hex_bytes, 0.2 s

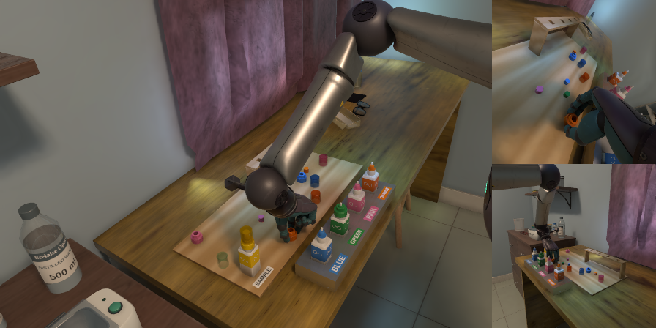R 48 611 648, 0 100 0, 55 0 84, 21, tips 15 26 124, 24 62 126, 6 63 125, -10 40 63, -21 40 57. Base. Camera 635, -5 54 84, 100 9 0

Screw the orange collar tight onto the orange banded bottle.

7679496F88017FE5C5EEE80180E7FD8008008008007F17FA8008007F18017FA7F0800800800
